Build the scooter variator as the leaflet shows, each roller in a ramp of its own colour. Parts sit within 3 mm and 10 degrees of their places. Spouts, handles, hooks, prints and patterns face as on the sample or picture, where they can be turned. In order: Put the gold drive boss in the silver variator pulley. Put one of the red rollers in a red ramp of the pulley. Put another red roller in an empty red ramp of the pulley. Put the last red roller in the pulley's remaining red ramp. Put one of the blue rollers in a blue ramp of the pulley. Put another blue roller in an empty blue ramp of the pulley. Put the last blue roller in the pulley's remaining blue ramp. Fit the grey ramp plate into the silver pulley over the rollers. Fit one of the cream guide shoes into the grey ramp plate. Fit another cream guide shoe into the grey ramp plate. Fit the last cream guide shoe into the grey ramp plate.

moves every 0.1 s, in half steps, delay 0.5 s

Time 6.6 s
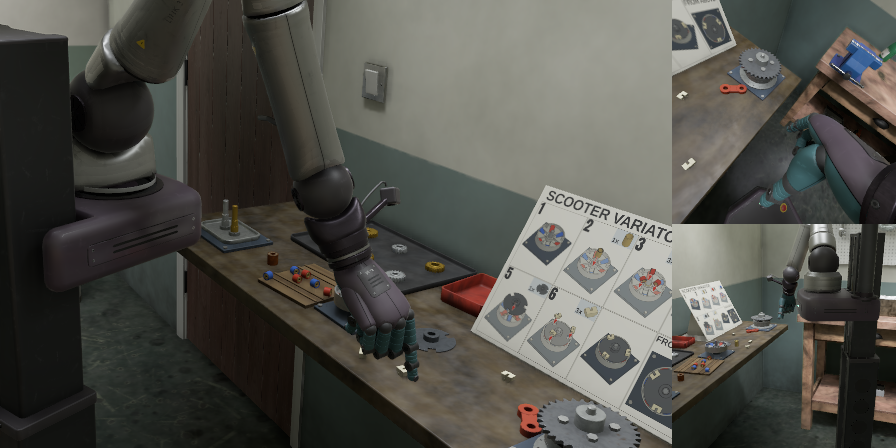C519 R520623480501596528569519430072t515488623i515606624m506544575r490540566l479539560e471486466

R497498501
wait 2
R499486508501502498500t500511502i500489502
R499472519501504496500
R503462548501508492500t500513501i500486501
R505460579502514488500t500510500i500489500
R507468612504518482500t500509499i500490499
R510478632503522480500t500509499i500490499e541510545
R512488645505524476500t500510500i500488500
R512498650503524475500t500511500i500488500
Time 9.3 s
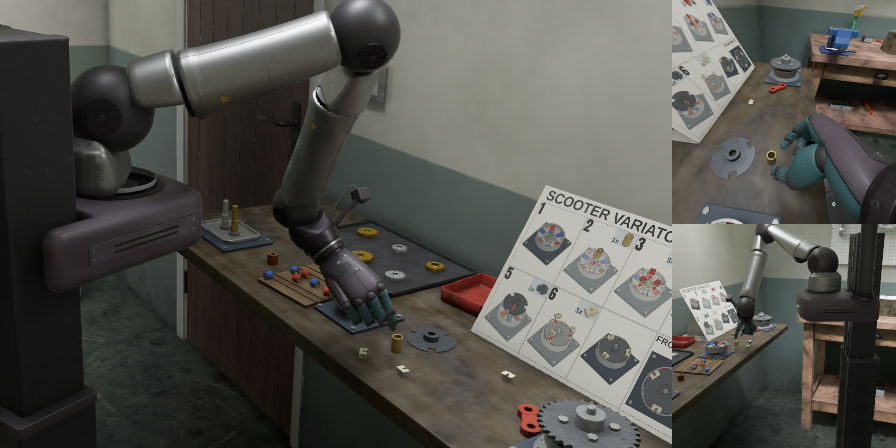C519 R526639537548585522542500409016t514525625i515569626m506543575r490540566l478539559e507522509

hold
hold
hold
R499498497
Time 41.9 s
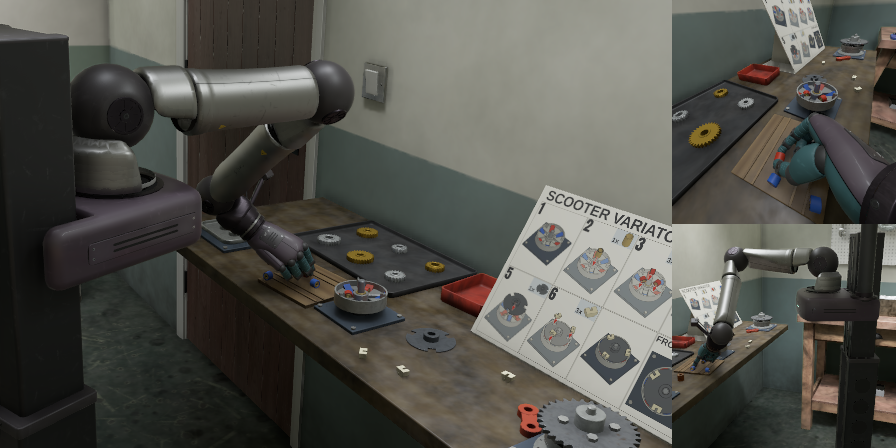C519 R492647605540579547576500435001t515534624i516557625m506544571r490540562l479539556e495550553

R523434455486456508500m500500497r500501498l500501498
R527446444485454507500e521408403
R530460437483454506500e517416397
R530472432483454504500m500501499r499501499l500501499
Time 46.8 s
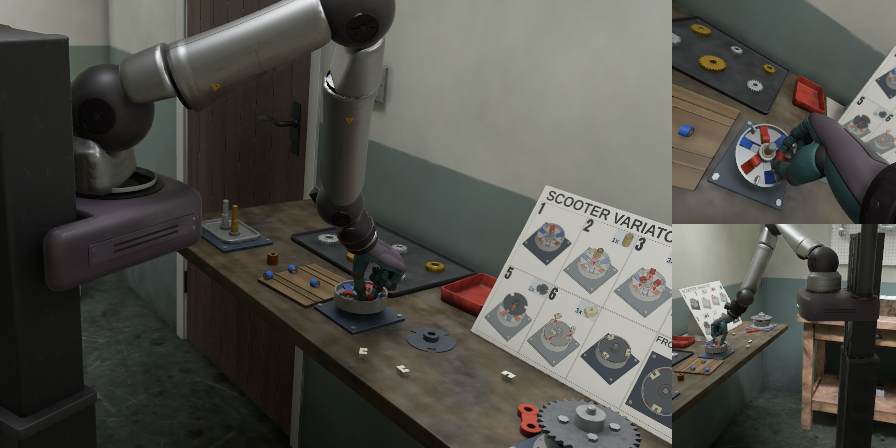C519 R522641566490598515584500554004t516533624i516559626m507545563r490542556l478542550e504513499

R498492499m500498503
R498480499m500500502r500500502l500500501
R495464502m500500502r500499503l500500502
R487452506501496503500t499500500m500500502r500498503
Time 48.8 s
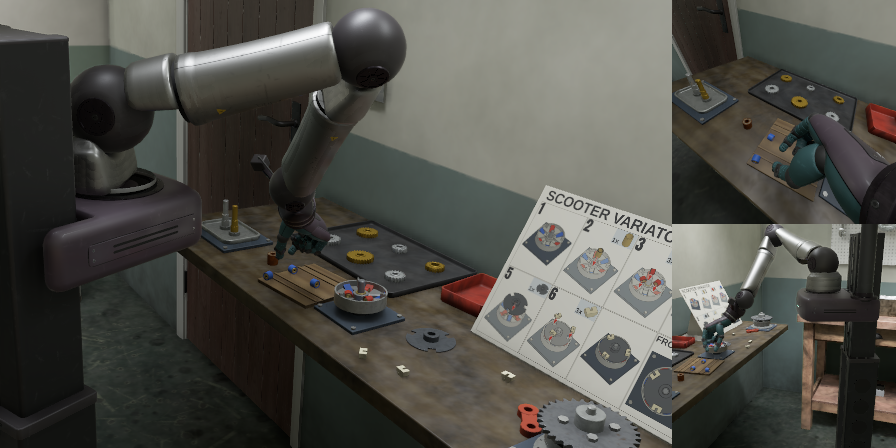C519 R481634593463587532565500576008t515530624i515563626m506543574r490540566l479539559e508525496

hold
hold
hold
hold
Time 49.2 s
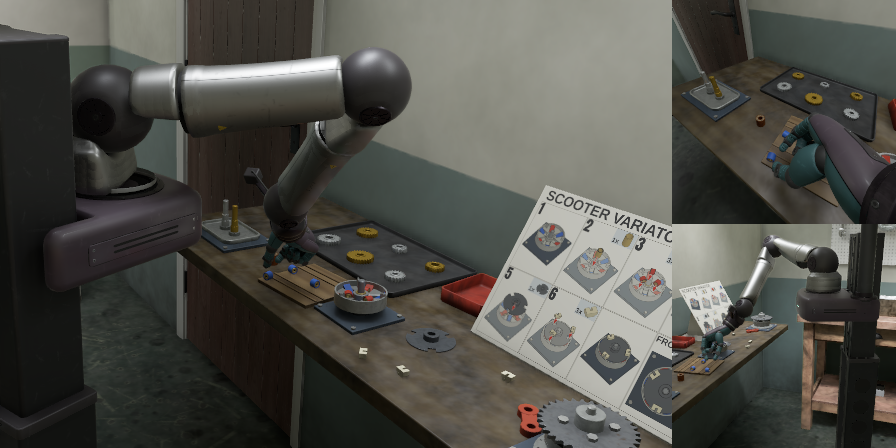C519 R477640595459585533562500578008t515530624i515563626m506543574r490540566l479539559e511537497

hold
R495506507500498500500t500498500i500503500
R491516514
R487528523500496500500t500498500
R486536525
R489536519
R492530510
R497520503
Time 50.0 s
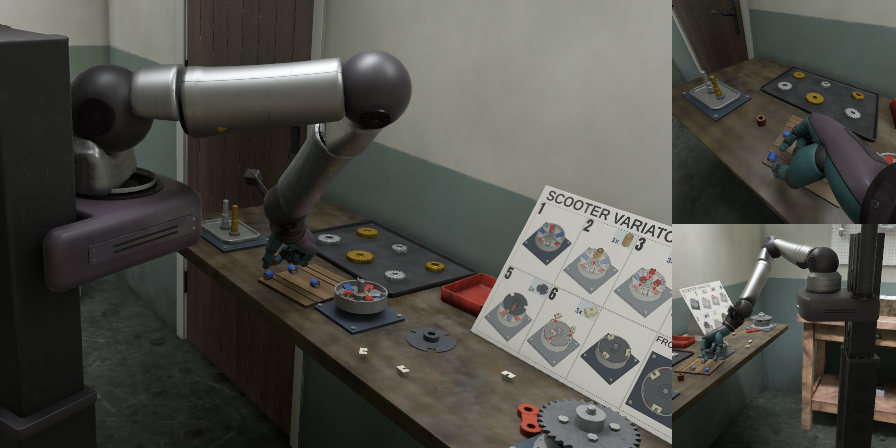C519 R476640596458585533562500578010t515529624i515565625m506543574r490540566l479539559e511538497

hold
hold
hold
hold
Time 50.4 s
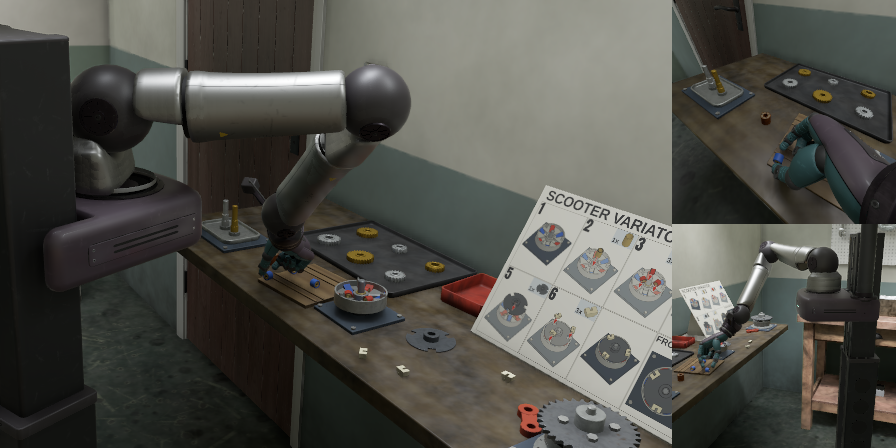C519 R475645599458585532561500579012t515528624i515566626m506544574r490540566l479539559e512543502

Rt500505500i500495500
hold
Ri500494500
Rt500504500i500494500
Ri500494500
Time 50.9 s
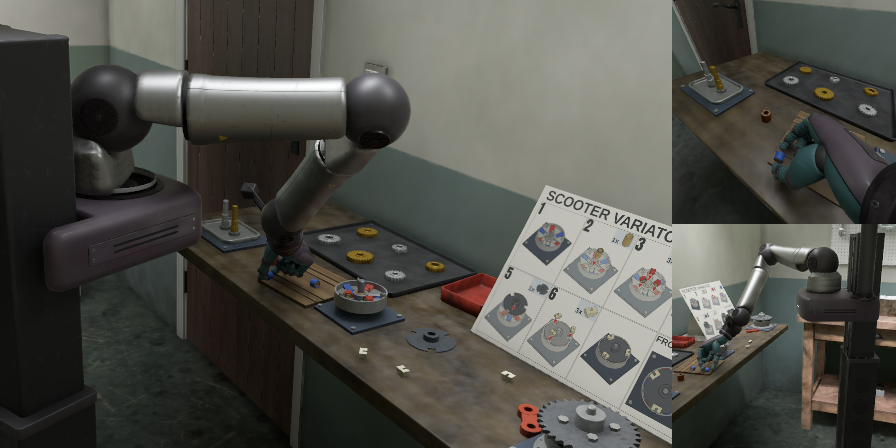C519 R475648600458585532561500579012t515528624i515566626m506544574r490540566l479539559e512546502

Rt500499500i500497500
Rt501504499i501495498
Rt501509497i502491496m500500497r500500497l500500498
R498498499t501512496i502490496
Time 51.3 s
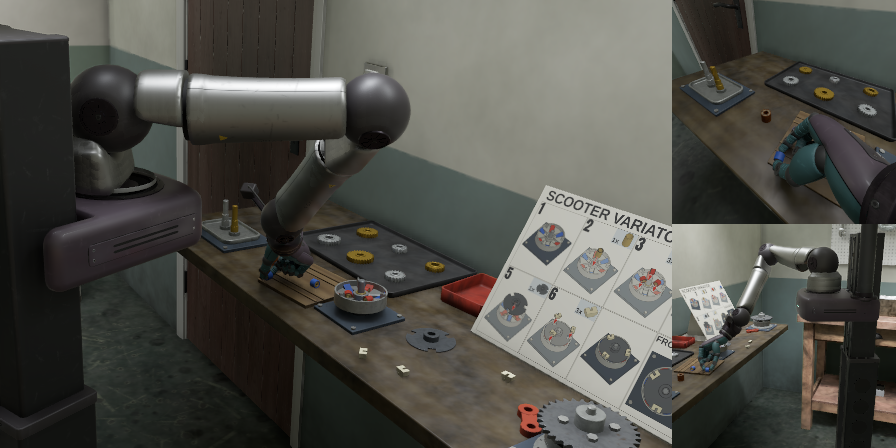C519 R475648600458585532561500579004t515532624i516560626m506544574r490540566l479539559e512546502

R498488499m500500497r500500497l501500497
R498474499t501511497i501490497m500500497r500500497
R501456496497502497500m500500497l501501498
R507442494494506493500m500500497r500500497l500500498
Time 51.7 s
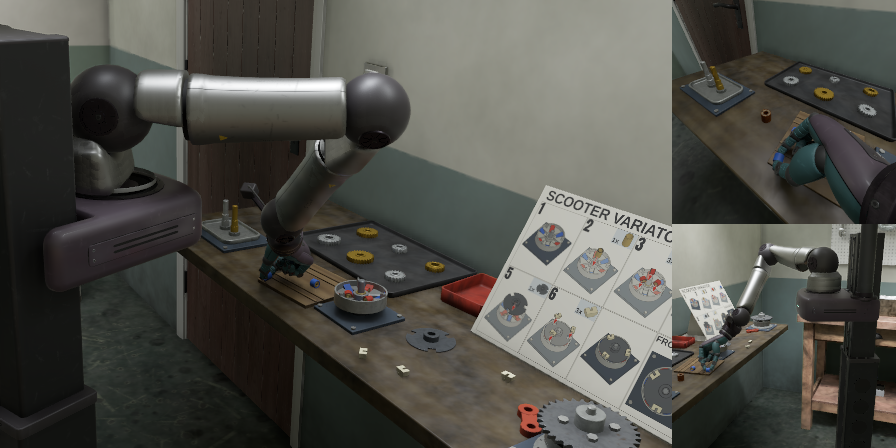C519 R475648600458585532561500579003t515532624i516557626m506544574r490540566l479539559e512546502

R523428483490510488500
R544424469485514482500i502489496m500500497r500501497l500500498
R568430455481518478500e454356519
R586446442478520474500m500500497r500501498l500501498
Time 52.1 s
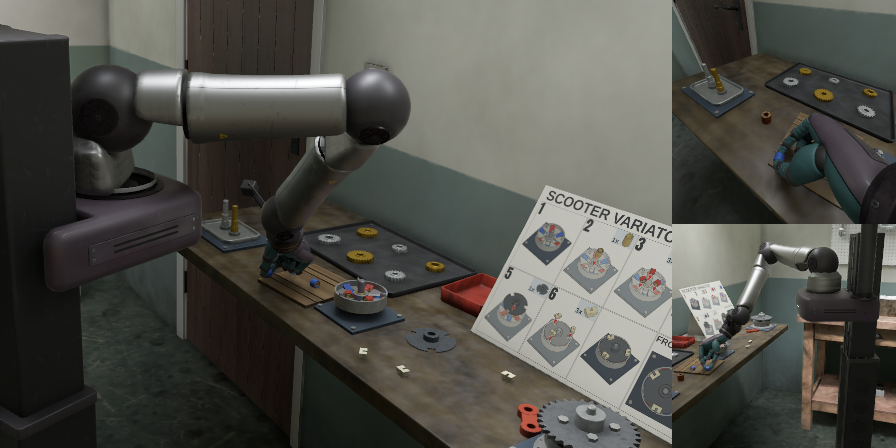C519 R475646600458585532561500579002t515534624i516557626m506544570r490540562l479539556e512545502

R599464437474522473500
R606480433472522472500m500501498r500501498l500501499
R608490434471522474500
R608496434473522475500
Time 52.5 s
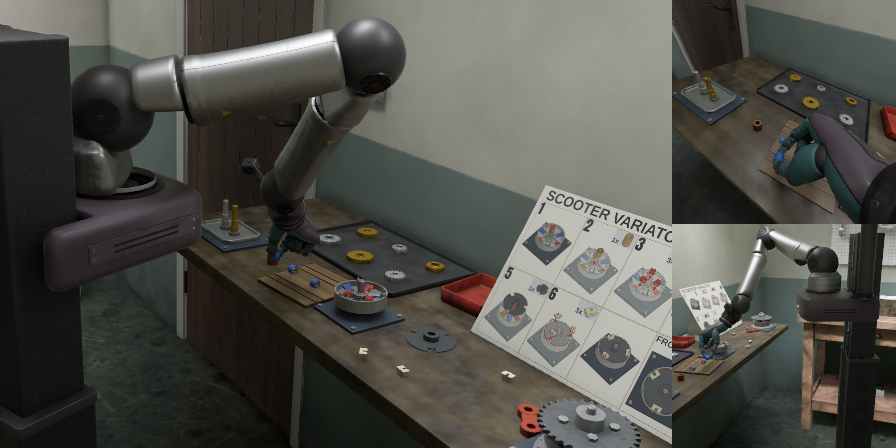C519 R479635597466589529565500576002t515534624i516557626m506544566r490541559l479540553e509529506

R597504440476520478500m500500499r499501499l500501499
R584512448478516483500e481480533
R559520462483512487500
R540524474488508491500
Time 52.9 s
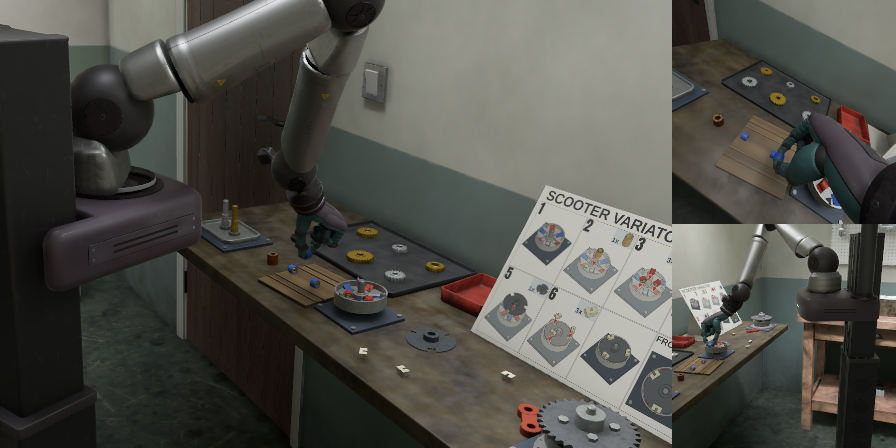C519 R495630587482596520574500568002t515534624i516557625m506545564r490542557l478541552e501509509

R518520485
hold
hold
hold
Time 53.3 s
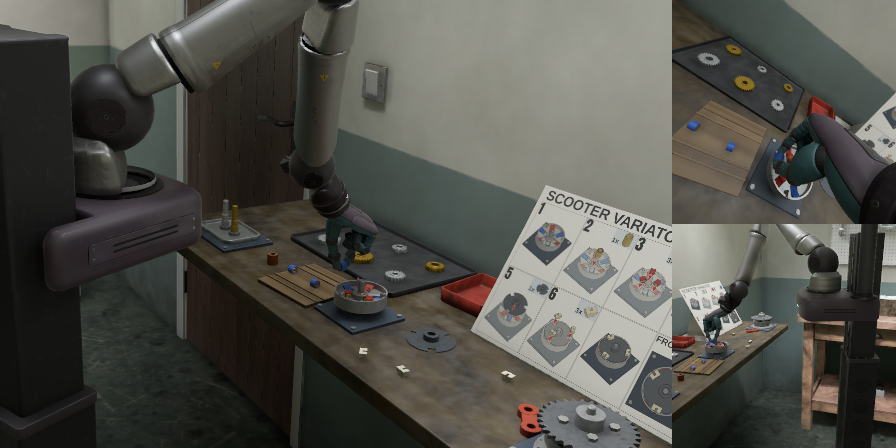C519 R511631578494599508580500560002t515534624i516557625m506545563r490543556l478542551e495501515

hold
hold
hold
Rt502511496
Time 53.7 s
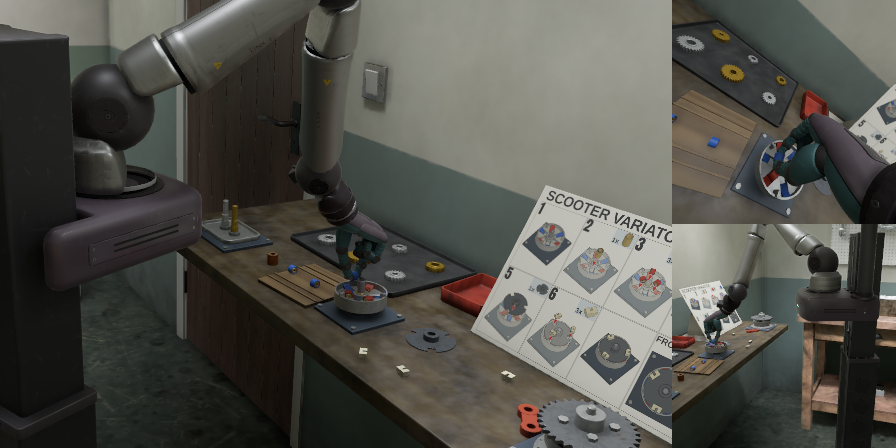C519 R515634575496600505582500558002t515534624i516557625m506545563r490543556l478542551e496503518

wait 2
R501504498498504499500
R502510501497508501500
R502516501497512503500
R502520501497514503500
R501520498499512504500
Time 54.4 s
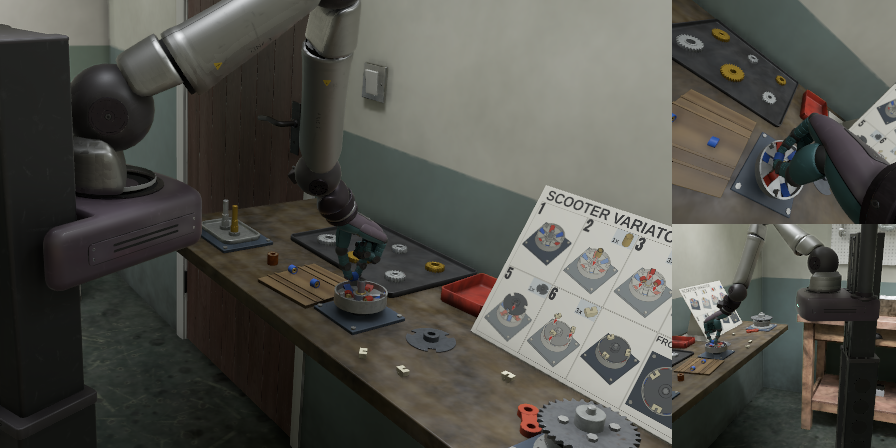C519 R515634575497600505582500558002t515534624i516557625m506545563r490543556l478542551e496503518

R501520498499508502500
R501520498
R498520499
hold
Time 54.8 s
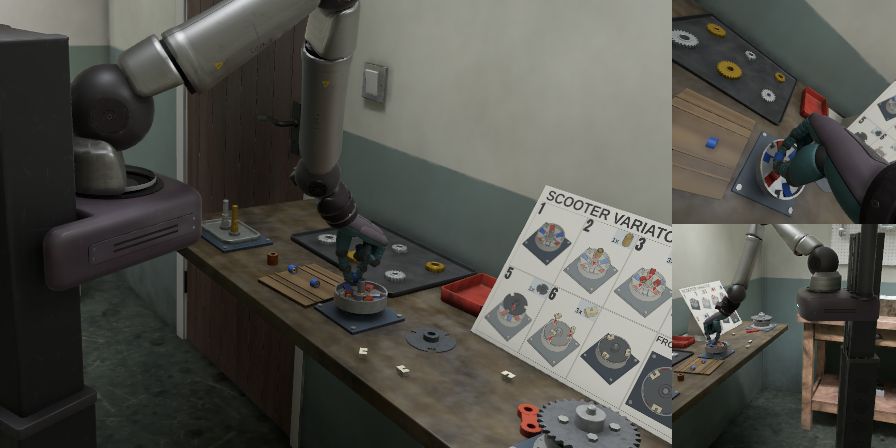C519 R515636575496600503584502554002t515534624i516557625m506545563r490543556l478542551e496503520

hold
hold
hold
Rt501506499i500495499
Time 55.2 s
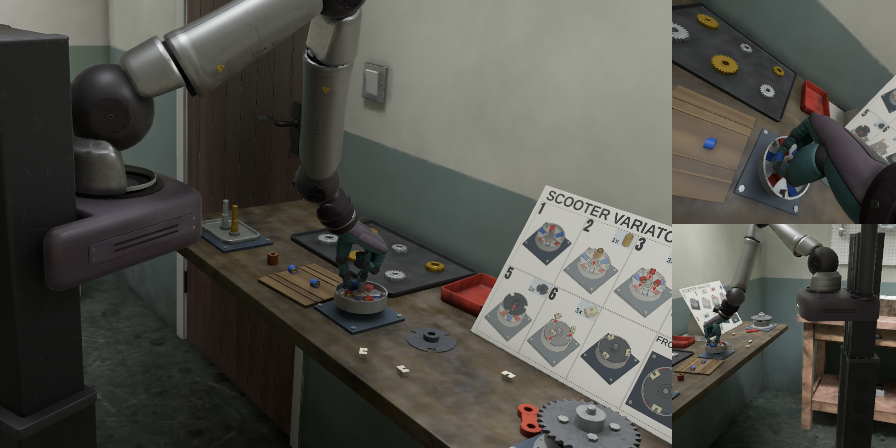C519 R515640575495600503586503550002t515534624i516557625m506545563r490543556l478542551e497506522

Rt500501500i500499500
Rt500498500i500502500
Rt500497500i500504500
hold
hold
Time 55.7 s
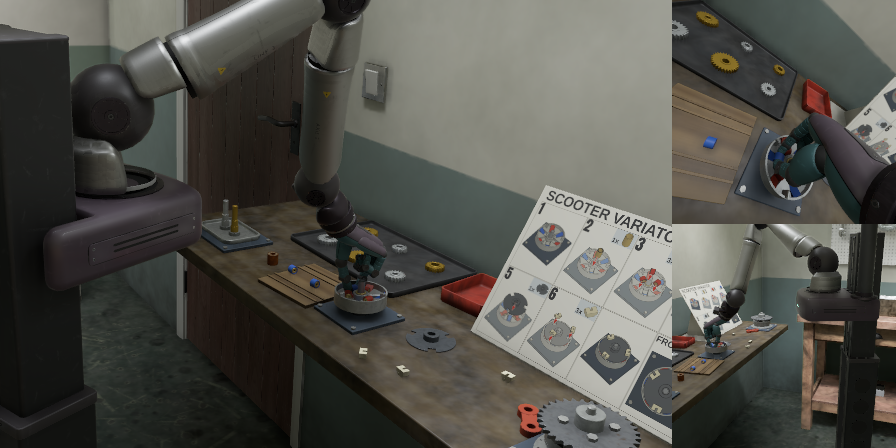C519 R515641575495600503586503550002t515534624i516557625m506545563r490543556l478542551e498508523

Rt500501500
Rt500502500
R500494500i499502500
R498480499i499503500
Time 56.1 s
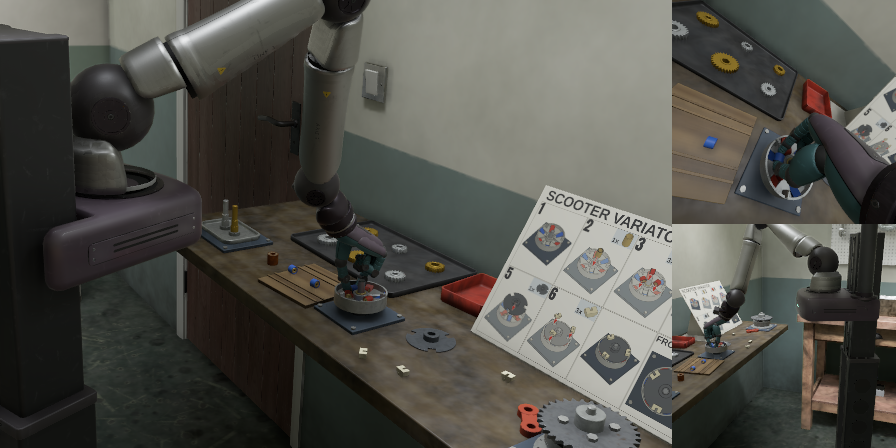C519 R515641575495600503586503550006t515531624i516558625m506545563r490543556l478542551e498508523

R498470499502504501500
R496464499504510501500i500502500m500500501r500500501l500500501
R490466503507518503500t500499500m500498503r500498503l501498502
R482472508511528504500m500499507r500498506l501497503
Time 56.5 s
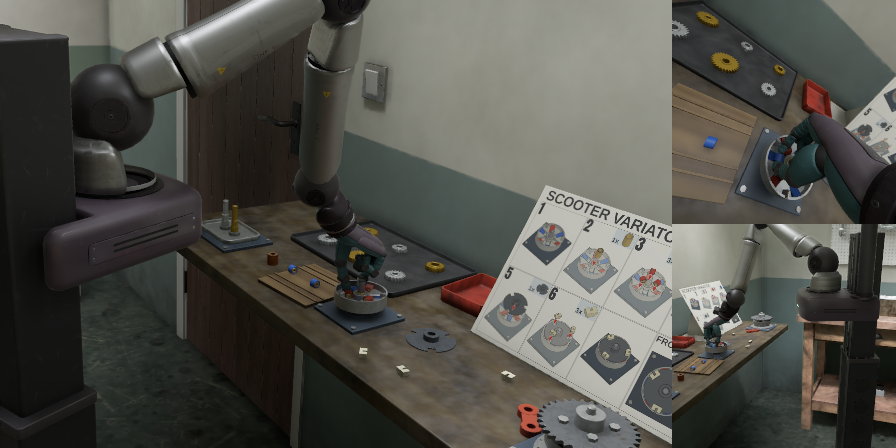C519 R515641575495600503586503550006t515531624i516560625m506545563r490543556l478542551e498508523

R474476514513538505500m500500505r500499504l501498506
R468482516515542506500t500499500m500500503r500501505e497500507
R466486517518546504500m500500502r500501504e503508510
R467490515520548503500m500500502r500500502l500500502
